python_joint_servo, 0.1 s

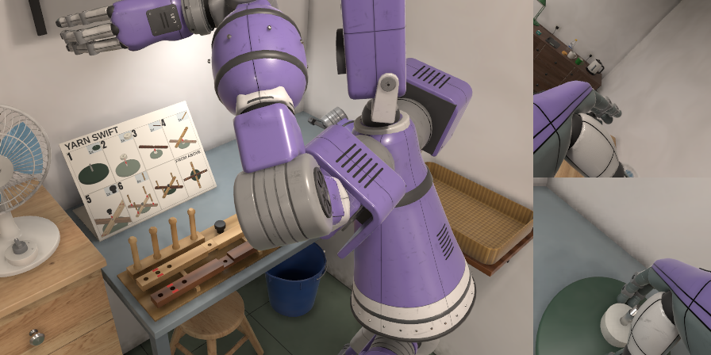R joints 25 22 26 81 -16 -78 63, 397 -569 45, 10 -1 -99, 1 -100 1, 65, tips 14 10 124, 24 88 126, 7 92 125, -10 42 61. L joints 42 124 32 119 80 -88 148, 334 359 785, 98 -7 -20, -6 -100 6, 96, tips 15 12 123, 21 -106 124, 4 -106 125, -13 -107 122. Torso joints 512. Base. Camera -284 824 1014, 47 -67 -57, -82 -58 0
right.servo_j([0.442, 0.380, 0.456, 1.405, -0.287, -1.354, 1.108])
right.gripper.move(0.065)
right.move_thumb(0.014, 0.010, 0.124)
right.move_index(0.024, 0.088, 0.126)
right.move_middle(0.007, 0.092, 0.125)
right.move_ring(-0.010, 0.042, 0.061)
left.servo_j([0.728, 2.168, 0.565, 2.076, 1.393, -1.534, 2.587])
left.gripper.move(0.096)
left.move_thumb(0.015, 0.012, 0.123)
left.move_index(0.021, -0.106, 0.124)
left.move_middle(0.004, -0.106, 0.125)
left.move_ring(-0.013, -0.107, 0.122)
torso.move(0.512)
base.move(0.000, 0.000, 0.000)

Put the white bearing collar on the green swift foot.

right.servo_j([0.442, 0.381, 0.457, 1.411, -0.285, -1.359, 1.105])
right.gripper.move(0.052)
right.move_thumb(0.015, 0.017, 0.125)
right.move_index(0.024, 0.081, 0.126)
right.move_middle(0.007, 0.082, 0.125)
right.move_ring(-0.010, 0.040, 0.066)
base.move(0.000, 0.000, 0.001)
